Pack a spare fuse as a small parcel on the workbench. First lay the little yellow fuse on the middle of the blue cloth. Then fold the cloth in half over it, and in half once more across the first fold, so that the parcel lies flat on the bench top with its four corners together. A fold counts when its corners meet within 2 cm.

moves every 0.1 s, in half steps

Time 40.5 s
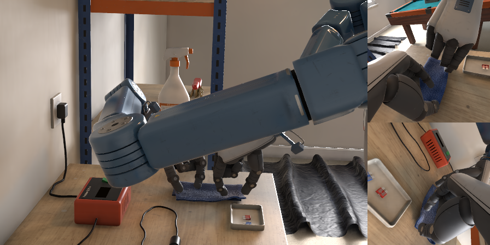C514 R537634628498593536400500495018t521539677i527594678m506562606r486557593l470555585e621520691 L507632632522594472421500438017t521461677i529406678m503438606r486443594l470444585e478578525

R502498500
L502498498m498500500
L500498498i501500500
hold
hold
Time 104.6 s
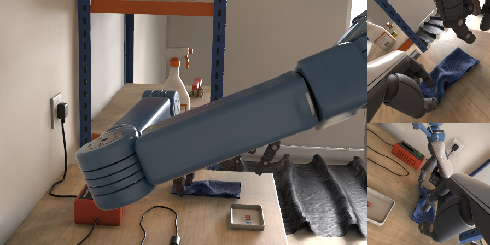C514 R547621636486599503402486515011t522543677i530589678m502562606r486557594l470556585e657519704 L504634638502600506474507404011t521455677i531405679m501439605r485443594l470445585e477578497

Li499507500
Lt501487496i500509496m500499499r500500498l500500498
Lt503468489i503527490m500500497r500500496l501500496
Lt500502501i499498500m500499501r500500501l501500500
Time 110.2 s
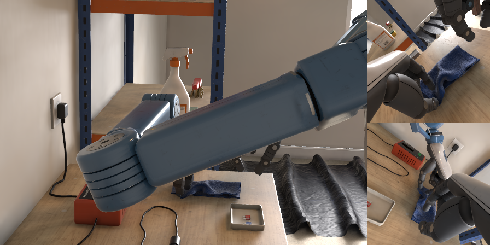C514 R547621636486599503402486515011t522543677i530590678m501562606r485557594l470556585e657519704 L504636638502600507474507404007t521455677i530415677m501438606r486443594l470445585e477579497

L502506500t501489497i497505498m503500496r500500496l500499497
L502506498t502480494i499515495m503501495r500500496l501499496
Lt503475491i501523491m503501495r500500496
Lt501484494i500516494m502500495r500500496l501499496
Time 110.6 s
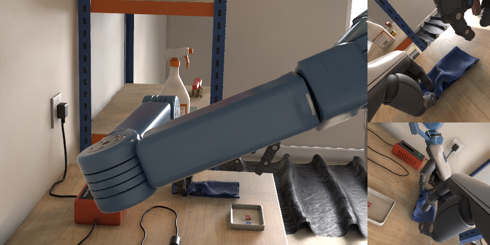C514 R547621636486599503402486515011t522543677i530590678m501562606r485557594l470556585e657519704 L504637639502600507474507404000t523443673i529421675m505439601r486443590l470444581e477580497

Lt500490496i498511496m502500496r500500496
Lt499495498i496505498m502500496r500499496l501499497
Lt500499500i497502500m501500496r500499496l500499497
Lt501501501i498499500m501500496r500499496l500499497
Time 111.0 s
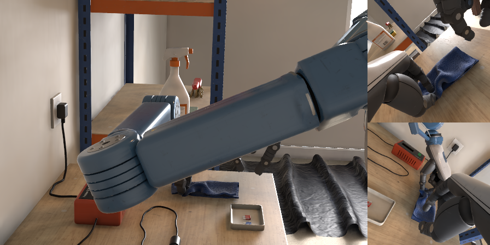C514 R547621636486599503402486515011t522543677i530590678m501562606r485557594l470556585e657519704 L504637638502600507474507404000t520443673i525421676m508438595r486442585l470442577e477580497

Lt501503502i498498501m501500496r500499496l500499497
Li498497501m501499497
Lt501501501i498499501m501499500r499499500l501500500
L502502500t501495499i500504499m500499501l500500501
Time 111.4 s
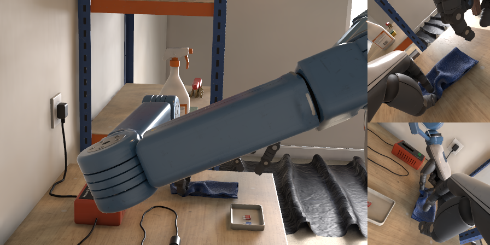C514 R547621636486599503402486515011t522543677i530590678m501562606r485557594l470556585e657519704 L504637639502600507474507404000t521445675i524420676m509438591r486441582l469441574e477580497

L502504500t502491497i501508497m500499500r499498499l500500499
Li501508497m500499498r500498498
Li501508498r500499497l500499498
L502504500t501492498m500499498r500499498
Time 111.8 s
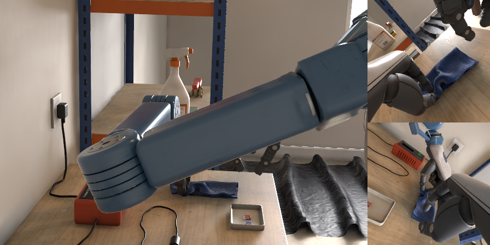C514 R547621636486599503402486515011t522543677i530590678m501562606r485557594l470556585e657519704 L504637639502600507474507404000t521444675i523421676m509436590r486440580l469441573e477580497

Rr499500500
Lt501491497i501508497
L502504500t501490497
Rm499500500 Li501509497
hold
L502504502
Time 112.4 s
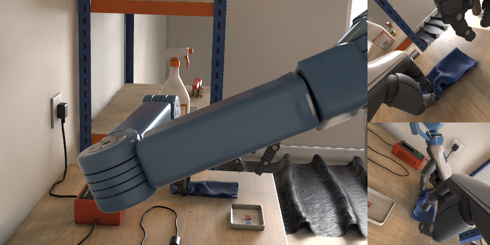C514 R547621635486599503402486515011t522543677i531590678m501562606r484557594l469556585e657519704 L504637639502600507474507404000t521444675i523422676m509436589r486439580l468440573e477580498

hold
Rm499500500
L502504500
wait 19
L502500500
L502498500
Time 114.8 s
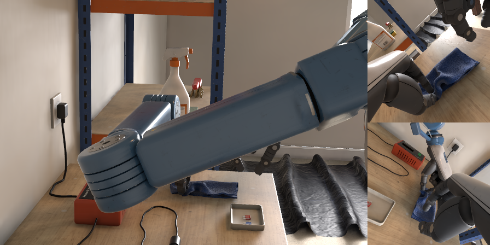C514 R547621636486599503402486515011t522543677i531590678m501562606r484557594l469556585e657519704 L504637639502600507474507404000t521444675i523422676m509436589r486439580l468440573e477580498

L502492502500502500500
L502484504500506500500
L500478508500512500500
L497476512500520500500
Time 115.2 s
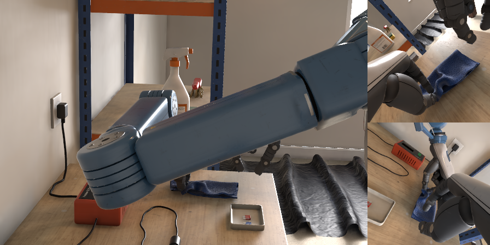C514 R547621636486599503402486515011t522543677i531590678m501562606r484557594l469556585e657519704 L504634641502600507468507406000t521443675i523421676m509436589r486439580l468440573e477579500

L497478516500524500500
L497480516500524500500
L497484512500520500500
L500488506500514500500t501490497
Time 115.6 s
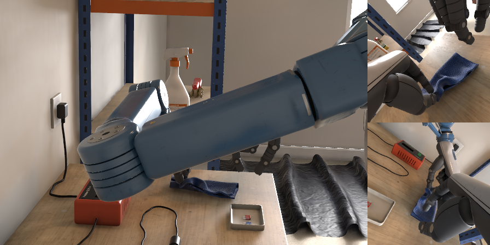C514 R547621636486599503402486515011t522543677i531590678m501562606r484557594l469556585e657519704 L503630644503600506453507412000t522443675i523421676m509436589r486439580l468440573e476578505

L502494502
hold
hold
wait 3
L500500498
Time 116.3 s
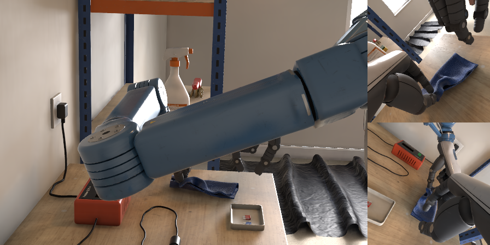C514 R547621636486599503402486515011t522543677i531590678m501562606r484557594l469556585e657519704 L503630644504600506451507413000t522443675i523421676m509436589r486439580l468440573e476578506

hold
hold
hold
hold
hold
hold
hold
hold
hold
hold
hold
hold
hold
hold
hold
Rr501500500
hold
hold
hold
hold
hold
hold
hold
hold
Rr499500500
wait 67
R498500500t500503500i499504500
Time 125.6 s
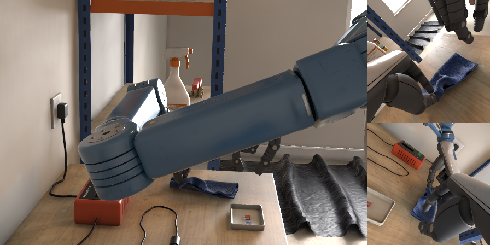C514 R547621636486599503402486515011t522543677i531590678m501561606r484557594l469556585e657519704 L503630644504600506451507413000t522443675i523421676m509436589r486439580l468440573e476578506

R492504502t500505500i499502500
R486512501t500505500i499502500
R480516503t500505500i499502500
R474518503t500504500
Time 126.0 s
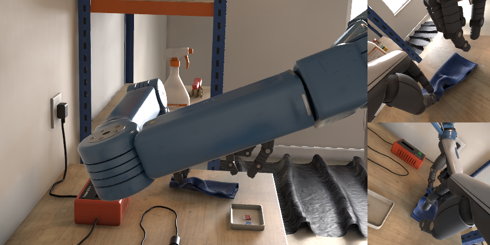C514 R543624636486599502402486515007t522549677i531594678m501561606r484557594l469556585e654521704 L503631644503600506451507413000t522443675i523421676m509436589r486439580l468440573e476578506

R472518503t500504500
R474520503t499504500i498507500
R474520505t499504500
R474518503t500504500i499506500
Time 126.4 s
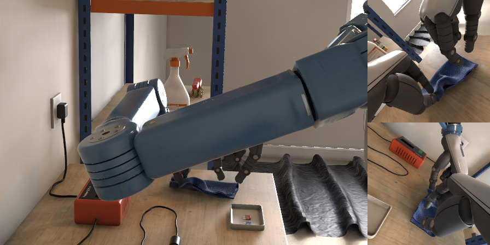C514 R537628637486599503402486515006t521553677i530600678m501561605r484557594l469556585e649524703 L503631644503600506451507413000t522443675i523421676m509436589r486439580l468440573e476578506

R474518505t500504500i499506500e474512493
R476518503t500504500i499505500
R478518503t500504500i499505500
R482516503t500502499i500499500m500500499
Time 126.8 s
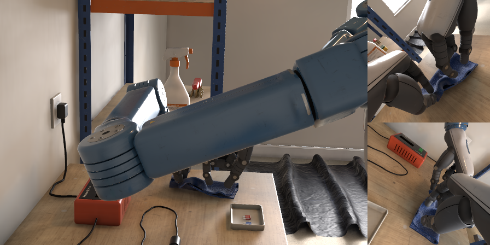C514 R531633638486599503402486515004t521559677i529608678m501561606r484557594l469556585e644527701 L503631644504600506451507413000t522443675i523421676m509436589r486439580l468440573e476577506

R486514501t501508497i501491499m500500497r500501497l501500497
R490510502t500501500i500501500m500501500r500500501l501500500
R496506500i497500500m502501501r500500501
R500500500i496501500m503500502
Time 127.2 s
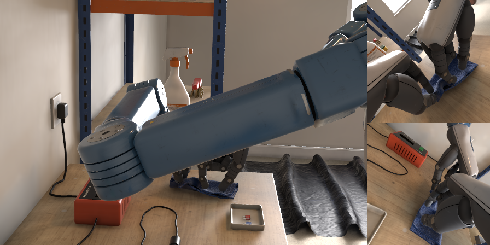C514 R528636638486599503402486515002t522560676i529607678m502562605r484557594l469556585e642529701 L503631644504600506451507413000t522443675i523421676m509436589r486439580l468440573e476577506

Rt500501500i496500500m503500501
R502498500t500503500i497499500m503500501r501500500
Ri497498500
Ri497498500m502501500
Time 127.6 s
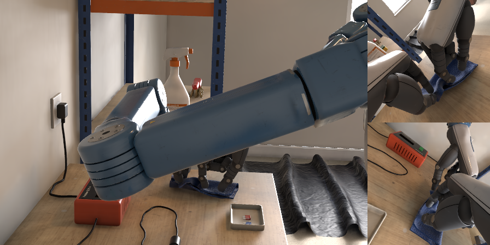C514 R528636638486599503402486515000t522563677i525606678m506561605r485557594l470556585e642529701 L503630644504600506451507413000t522443675i523421676m509436589r486439580l468440573e476577506

Ri498498500m502501500
Ri498497500
hold
Ri499496500
Ri499496500m501500501
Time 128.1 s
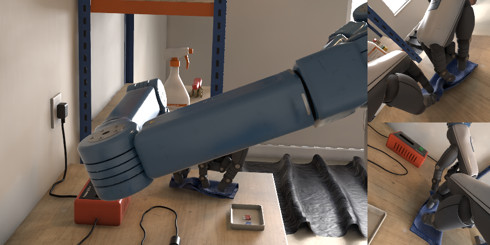C514 R528636638486599503402486515000t522563677i523604678m507562605r486557594l470556585e642530701 L503631644504600506451507413000t522443675i523421676m509436589r486439580l468440573e476577506

Ri499496500
Ri499496500
Rt500499500i499495500
Ri499495500
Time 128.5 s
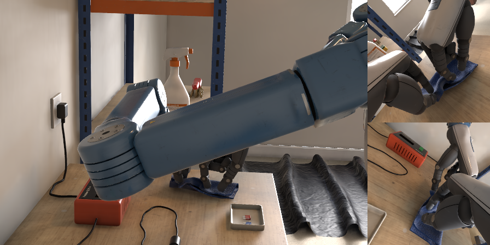C514 R528636638486599503402486515000t522563677i522600678m509561605r486557594l470556585e642530701 L503631644504600506451507413000t522443675i523421676m509436589r486439580l468440573e476577506

Ri500495500
R502504500t500499500i500494500
R502510500i500494500
R502516500t500499500i500494500
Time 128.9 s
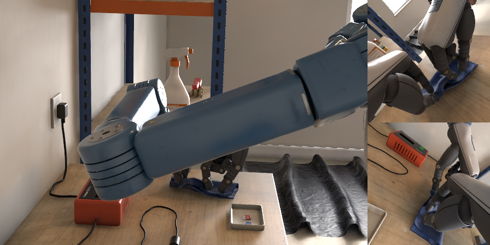C514 R528636638486599503402486515000t522562676i522594678m509561605r486557594l470556585e641531701 L503630644504600506451507413000t522443675i523421676m509436589r486439580l468440573e476577506

R502516500i500494500
R502516500t500498500i500493499
Rt500497501i500493500
R502510502t500496501i500494500
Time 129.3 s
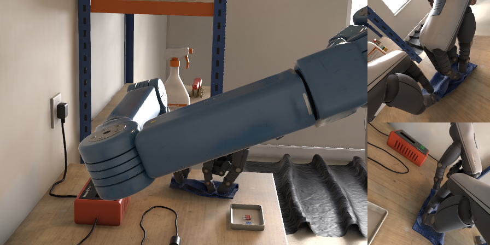C514 R528638638486599503402485515000t521563676i522587678m509562606r486557594l470556585e641532701 L503630644503600506451507413000t522443675i523421676m509436589r486439580l468440573e476577506

Ri501494500
Rt500496501i501492499
R504508500i501492499
Ri501492499
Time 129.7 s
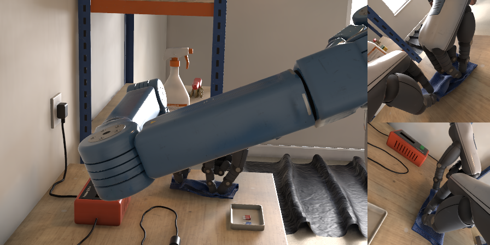C514 R528638638486599503402486515000t521562676i522581679m508562606r486557594l470556585e641532701 L503631644504600506451507413000t522443675i523421676m509436589r486439580l468440573e476578506

Ri501492500
Rt500503499i501492497m500500499
Rt501513496i503483494m500500496r500501496l500500497
Rt502522492i504475490m500499495r500500496l501500496
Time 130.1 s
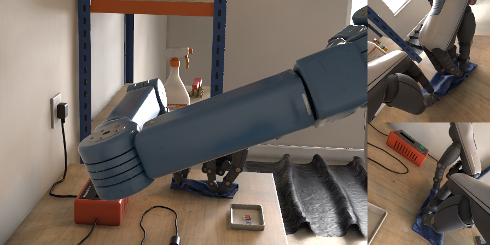C514 R528638638486599503402485515000t521562676i523578678m508562604r486557593l470556584e641532701 L503630644503600506451507413000t522443675i523421676m509436589r486439580l468440573e476578506

Rt503523491i505474489m500500495r500500496l501501496
Rm501500495r500500496l501501496 Lt501491497
Rm501500496r500501496 L502496500500502500500t501493498i501507498
Rm500500496r500501496l501501497 L502494502500504500500t501494498i501506498
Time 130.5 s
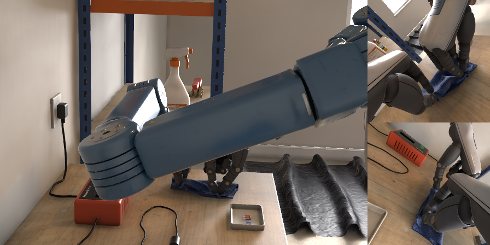C514 R528638638486599503402485515000t522563676i525577679m509562598r486557587l470557579e641532701 L503630644504600506451507413000t522443675i523421677m509436589r486439580l468440573e476577506

Ri503474489m500500496r500501496l500501497 L502490504500506502500t501495499i501505499
Rm500500496r500501496l500501497 L502488506500508500500
Rm500500496r500501496l500501497 L502486508500510500500i500504499
Rm500501496r500501497l500501497 L502484508500512500500i500505499
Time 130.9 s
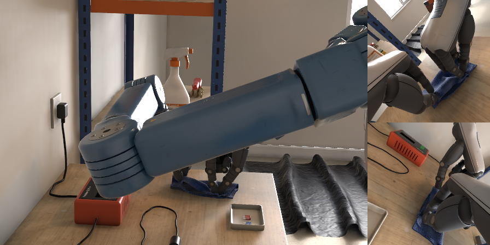C514 R528638638486599503402485515000t521563676i523577679m509562593r486558583l469558575e641532701 L503629644504600506447507416000t522444676i523421677m509436589r486439580l468440573e476577509

Rr500501497 L504484508500510500500
Rm500502498r499502498l500501498 L502486506500508500500
L502490504498508500500
Rm500501499r499502499 L502492504
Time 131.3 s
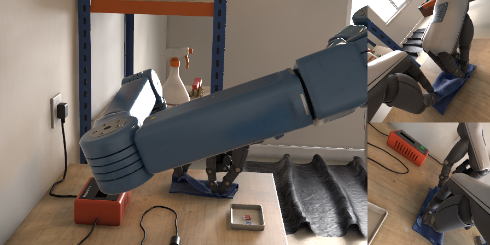C514 R528638638486599503402485515000t521563676i523577679m509563590r486560580l469559572e641532701 L503626646504600506441507420000t522443676i523421677m509436589r486439580l468440573e476576512

L502494502500502500500
L502496500
hold
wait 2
Rt503519492i504477490r500500501l501499501 Lt500491497i501508497
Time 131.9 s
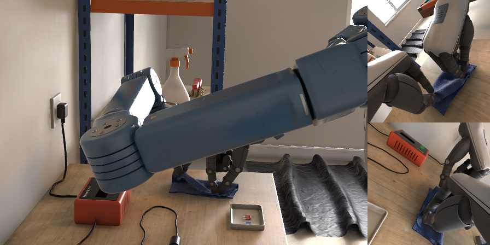C514 R528638638486599503402485515000t521563676i523577679m509564589r485561579l469560572e641532701 L503625646504600505440507421000t522443676i523421677m509436589r486439580l468440573e476576512

Rt501503497i501492495m500497504r500498505l501499502 Lt501488496i502512496
Rt500482500i499511499m500498511r500496511l501498506
Rt500474501i498518500m500499513r500498508l501497511 Lt501488496
Rt500471502i498521501r500499504 Lt501487496
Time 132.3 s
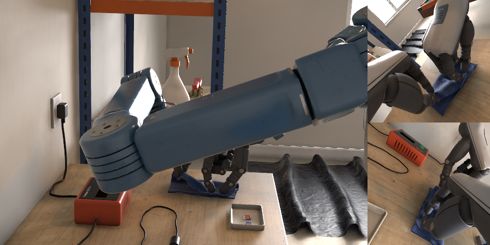C514 R527638638486599503402485515000t522556673i523585677m509562600r486558589l469557579e641532701 L503626646504600505440507421000t522443676i523422677m509436589r486439580l468440573e476576512

Rt500472503i498517501m499499505r500500503
Rt500475503i499510500m499500503r500500503l501500502
Rt500477503r500500503 Li502513496
Rt500486504i500504500r500500503
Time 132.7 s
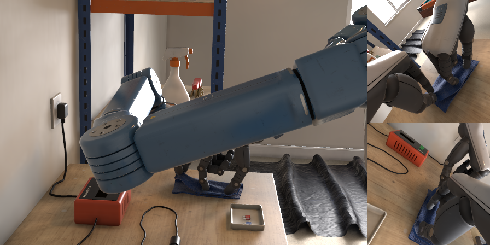C514 R527637639486599503402486515020t521540674i521601678m509562605r486558592l470556584e641532701 L503626646504600505440507421000t522442676i523422678m509436589r486439580l468440573e476576512

R508510500t501501502i501494499m500500498r500499500l500500499 Li502513495
Rt501509500i501487498m500499495r500500496l500500496 Lt501487496i502513495
R508510500t501512498i501484497l501500496
R504508500i501489498m500500495r500500496l501501496
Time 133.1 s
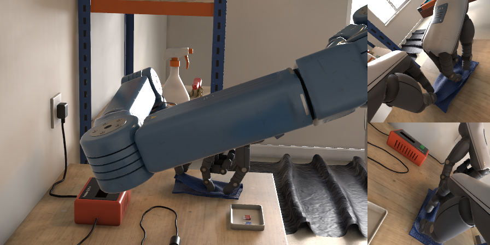C514 R528638639486599503402486515003t522550674i523589675m509561600r486557589l470556581e641531701 L503625646504600505440507421000t522442676i523422678m509436589r486439580l468440573e476576512

Rt501506499i501494499m500500495r500501496l501501496
R502502500t500499501i500500501r500501496 L502498500
R504500498t499496502i499503501m500500496r500501496l501501497
Rt499495502i499504501m500500496r500501496l500501497
